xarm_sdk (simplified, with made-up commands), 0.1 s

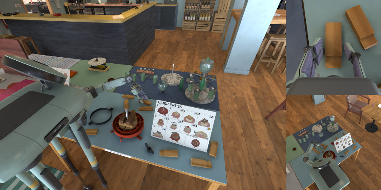R 757 -284 29, -9 -57 -82, -99 16 0, 56. Base. Camera -268 -670 952, 73 28 -62, 33 -94 -4
arm.set_servo_cartesian([757.0, -283.8, 29.1, 179.9, -35.1, -99.1])
arm.set_gripper_position(396)
base.move(0.0, 0.0, 0.0)

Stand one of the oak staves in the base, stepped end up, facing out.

arm.set_gripper_position(113)
base.move(-0.1, -0.2, 0.0)
